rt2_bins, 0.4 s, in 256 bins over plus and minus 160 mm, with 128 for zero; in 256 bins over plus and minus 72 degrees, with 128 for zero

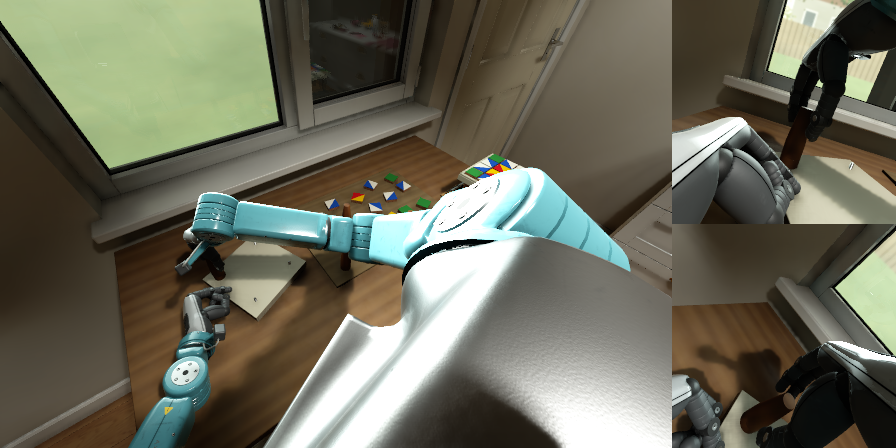R 547 -220 871, 0 0 -100, 100 -10 0, 42, tips 15 18 124, 21 75 125, 4 75 125. L 501 -199 810, 13 -88 -46, -99 -6 -16, 0, tips 21 -44 80, 18 -41 121, 6 -43 74. Base. Head -57 47. Camera 103 -67 1382, 37 -58 -73, -84 -54 0

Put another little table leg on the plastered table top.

0 114 90 165 127 129 157 142 128 128 128 128 128 128 128 128 128 128 128 129 128 128 128 255 128 128 128 129 129 128 128 128 128 128 128 128 128 128
